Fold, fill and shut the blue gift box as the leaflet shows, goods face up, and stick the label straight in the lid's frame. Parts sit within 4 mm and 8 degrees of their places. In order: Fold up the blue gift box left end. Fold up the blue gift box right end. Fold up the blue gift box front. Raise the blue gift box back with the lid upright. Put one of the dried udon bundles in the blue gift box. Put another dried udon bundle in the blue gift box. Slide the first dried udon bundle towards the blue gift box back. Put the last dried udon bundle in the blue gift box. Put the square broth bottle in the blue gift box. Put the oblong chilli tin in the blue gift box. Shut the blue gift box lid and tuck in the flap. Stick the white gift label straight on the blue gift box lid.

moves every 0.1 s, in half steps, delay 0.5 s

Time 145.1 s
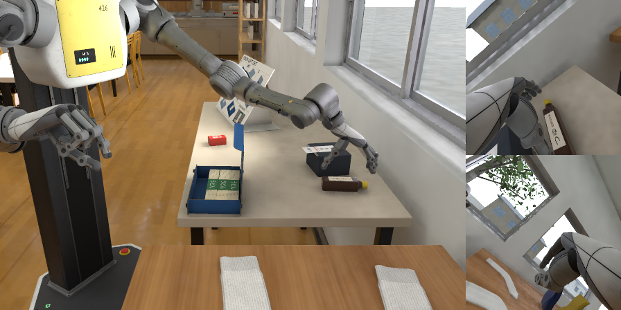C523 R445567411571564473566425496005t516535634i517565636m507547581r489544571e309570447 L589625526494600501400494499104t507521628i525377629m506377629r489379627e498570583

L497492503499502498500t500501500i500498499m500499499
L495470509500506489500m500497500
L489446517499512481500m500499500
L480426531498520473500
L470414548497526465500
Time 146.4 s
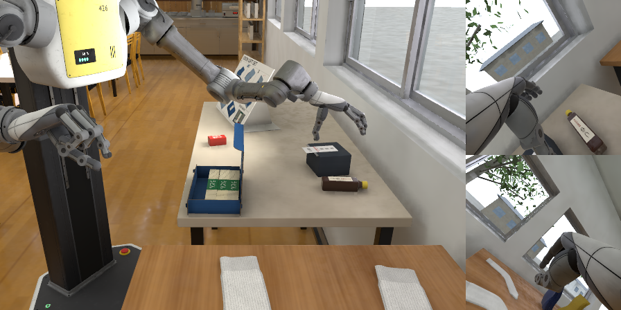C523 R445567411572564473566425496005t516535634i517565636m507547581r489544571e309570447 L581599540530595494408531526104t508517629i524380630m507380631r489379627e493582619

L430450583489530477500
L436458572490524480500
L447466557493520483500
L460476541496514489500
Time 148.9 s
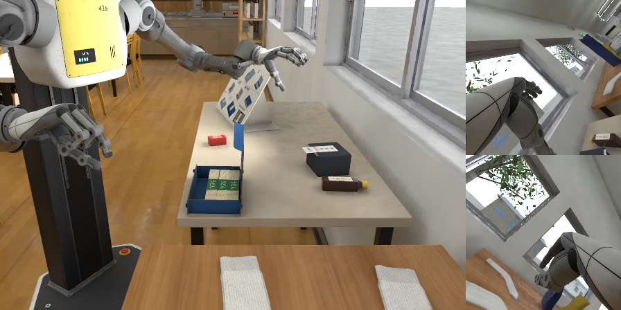C523 R445567411571564473566425496007t516534635i517568636m507547582r489544571e309570446 L550567582557565450466575557104t508517629i524380630m507380631r489379627e457568687

hold
hold
hold
B500497505
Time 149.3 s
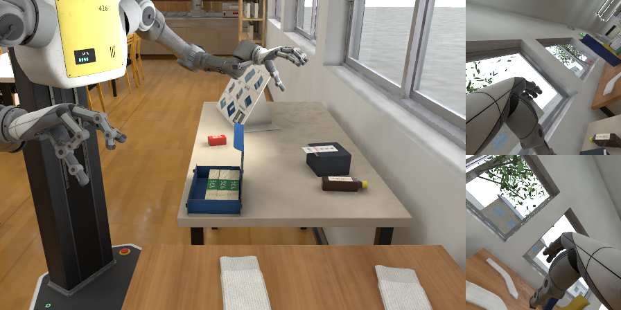C523 R445567411571564473566425496091t509495634i522606637m505598635r489544571e309570446 L550567582557565450466575557104t508517629i524380630m507380631r489379627e457568687

B501492514
L496498500499500498500 B502487524
B503482533
B504476541
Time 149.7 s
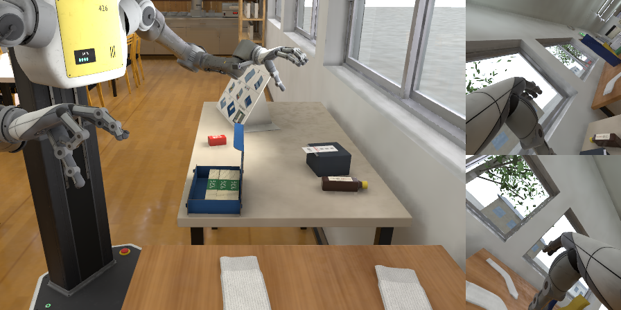C523 R445567411571564473566425496104t509490633i525611635m507612636r489544571e309570446 L550567582557565450466575557104t508517629i524380630m507380631r489379627e457568687

B506472550
B507468558
B507464564
B507461570
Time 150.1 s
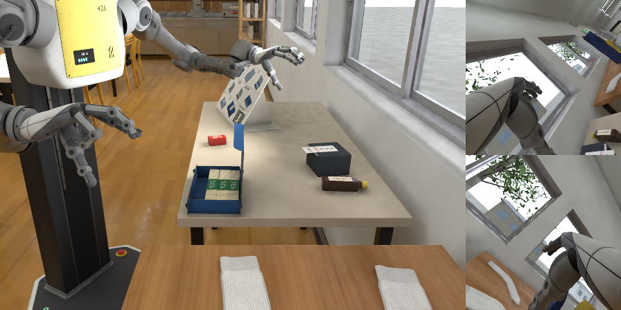C523 R452566412573564476566425500104t509490633i525611635m507612636r489544571e313570441 L547567588560564453463575555104t508517629i524380630m507380631r489379627e451569688

B509459575
B509456578
B509455580
B510455581
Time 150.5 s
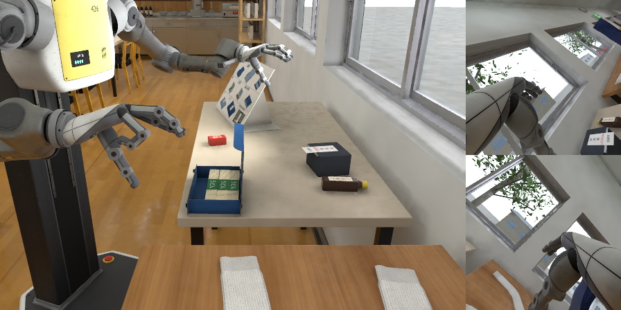C523 R472567414576564488565425510104t509490633i525611635m507612636r489544571e329570422 L538567603567564463455575548104t508517629i524380630m507380631r489379627e430569686

B510455581
B509456579
B509458576
B509460572
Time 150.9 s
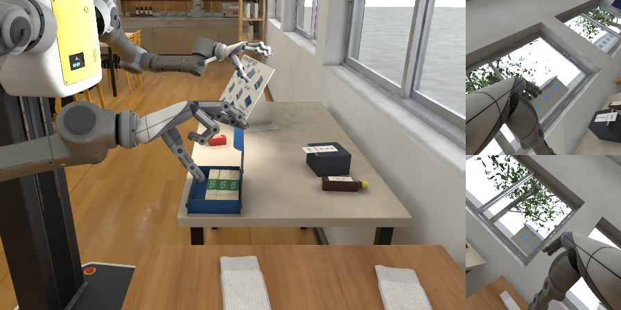C523 R500567422576564506561425525104t509490633i525611635m507612636r489544571e358570399 L522567621574564479445575537104t508517629i524380630m507380631r489379627e398569678

B508463567
B507466561
B506470554
B504475546
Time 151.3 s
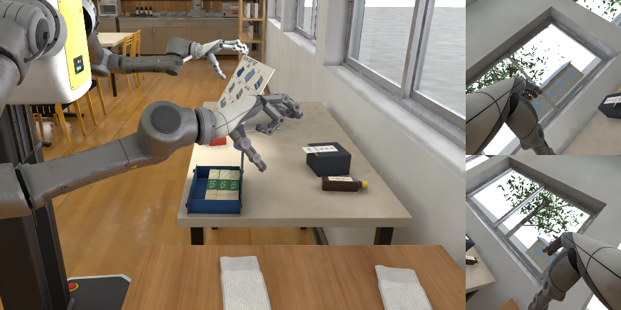C523 R526567437573564524554425539104t509490633i525611635m507612636r489544571e395570381 L500567636577564497438575523104t508517629i524380630m507380631r489379627e366569662

B503479537
B503484528
B502490519
B501495509
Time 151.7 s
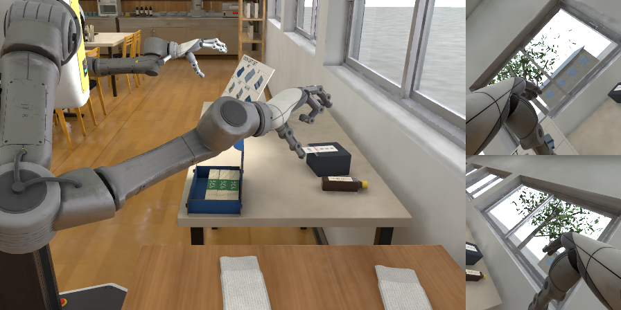C523 R545567455567564538545425548104t509490633i525611635m507612636r489544571e428570374 L481567644576564512435575510104t508517629i524380630m507380631r489379627e343569643

hold
hold
hold
hold
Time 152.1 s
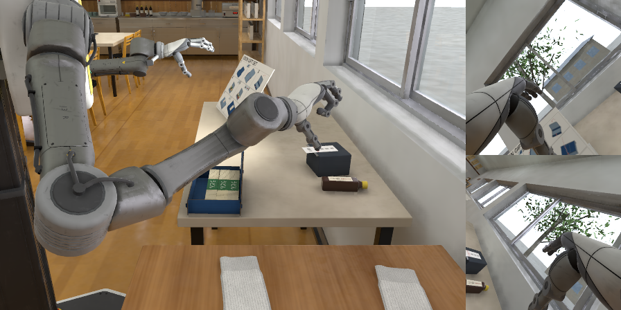C523 R553567465562564544540425553104t509490633i525611635m507612636r489544571e448570372 L469566647574564520434575504104t508517629i524380630m507380631r489379627e331569630

hold
R505484506486500502500t501505501i500499500m500498500
R513474519472498505500t501509501i500496500m500494500
R529484538461494507500t502511501i500493500m500491500
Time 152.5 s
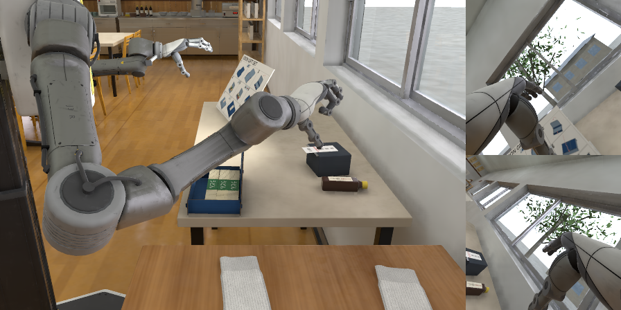C523 R554567466562564545539425553104t509490633i525611635m507612636r489544571e450570372 L468567648574564521434575503104t508517629i524380630m507380631r489379627e330569628

R544508553451492510500t502511500i501495499m500489500
R557530565449490510500t502510500m500489500e633402545
R565548575452484513500t502510500i500496499m500489500e628436571
R562562585457478516500t502510500i500493500m500489500e623458592
R556570591461474517500t501503500i500490500m500490500e613472604
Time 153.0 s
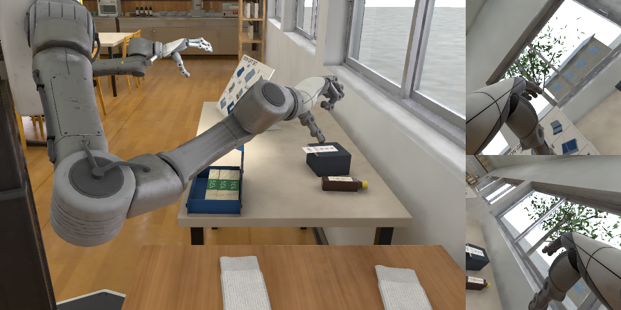C523 R555564468561570538540431561097t509495634i525606637m507610636r489544571e457562370 L468567648574564521434575503104t508517629i524380630m507380631r489379627e330569628

R548574595472470519500t500502500i500490500m500495500e598484611
R541576598481468521500t500499500i500502500m500499500
R534580597488468524500t501510499i500499500m500495499r500500499
R528584596496470527500t500499500i500498500m500498500r500499500
